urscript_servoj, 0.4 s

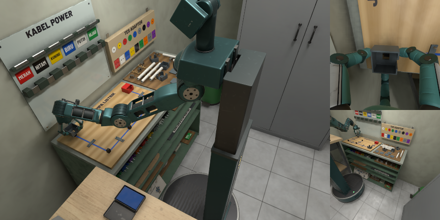R joints -28 57 53 -40 -82 -126, 666 211 928, 12 -7 -99, -85 51 -14, 59, tips 0 -39 152, 34 19 152, -31 18 152. Torso joints 614. Base. Camera -219 689 1823, 38 -62 -68, -88 -48 -6
servoj([-0.4858, 0.9902, 0.9272, -0.6946, -1.4327, -2.1951])
rq_move(153)
set_thumb([0.000, -0.039, 0.152])
set_index([0.034, 0.019, 0.152])
set_middle([-0.031, 0.018, 0.152])
set_torso([0.614])
set_base([0.000, 0.000, 0.0000])

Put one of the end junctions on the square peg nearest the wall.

servoj([-0.4833, 0.9850, 0.9318, -0.6865, -1.4293, -2.1985])
rq_move(179)
set_thumb([0.001, -0.023, 0.148])
set_index([0.018, 0.000, 0.145])
set_middle([-0.021, 0.010, 0.149])
set_base([0.000, 0.000, 0.0001])
